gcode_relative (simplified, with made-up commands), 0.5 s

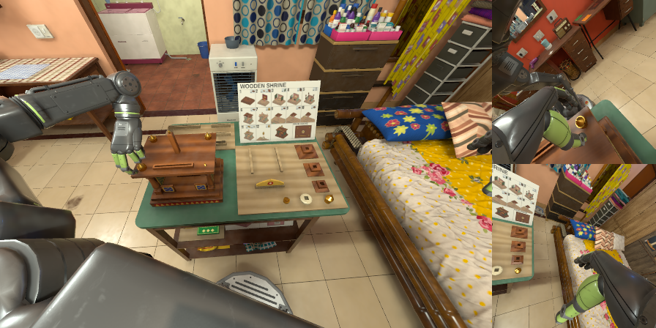R 410 -320 1182, 0 0 -100, 96 -26 0, 96, tips 15 -12 123, 21 106 124, 4 106 125, -13 107 122, -28 104 102. L 325 467 1002, -1 1 -100, 96 29 0, 56, tips 15 -11 124, 24 -82 125, 6 -82 125, -10 -40 66, -21 -39 60. Base. Head 18 50. Camera 95 24 1416, 61 20 -77, 31 -95 0

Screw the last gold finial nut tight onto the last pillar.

T1 G91 G1 X-0.1 Y0.5 Z0.2
T2 G91 G1 X-4.8 Y-26.0 Z21.6 A0.1 B0.1 C29.8 S55.4
